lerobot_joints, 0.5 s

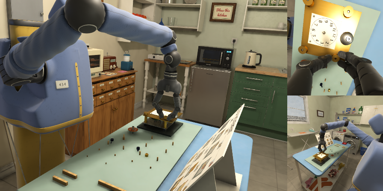R joints 118 8 -101 101 -78 26 164, 669 142 104, 0 0 -100, 95 31 0, 16, tips 0 -21 177, 15 17 178, -15 18 178. Torso joints 454. Base. Camera 1141 -782 472, -53 81 -26, 82 57 8
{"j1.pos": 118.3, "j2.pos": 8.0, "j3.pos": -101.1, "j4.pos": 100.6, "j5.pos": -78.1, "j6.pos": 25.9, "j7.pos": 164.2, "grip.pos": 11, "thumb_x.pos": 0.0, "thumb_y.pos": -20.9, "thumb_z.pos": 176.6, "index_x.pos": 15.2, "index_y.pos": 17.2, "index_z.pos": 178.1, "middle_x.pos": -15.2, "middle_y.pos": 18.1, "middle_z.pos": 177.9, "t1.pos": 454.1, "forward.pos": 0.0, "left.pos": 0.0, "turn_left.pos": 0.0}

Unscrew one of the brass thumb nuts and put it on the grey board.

{"j1.pos": 119.0, "j2.pos": 8.0, "j3.pos": -102.0, "j4.pos": 100.8, "j5.pos": -77.0, "j6.pos": 26.4, "j7.pos": 150.3, "grip.pos": 0, "thumb_x.pos": 0.0, "thumb_y.pos": -13.7, "thumb_z.pos": 174.8, "index_x.pos": 15.2, "index_y.pos": 12.1, "index_z.pos": 176.6, "middle_x.pos": -15.2, "middle_y.pos": 14.1, "middle_z.pos": 177.6, "t1.pos": 454.1, "forward.pos": 0.0, "left.pos": 0.0, "turn_left.pos": 0.0}
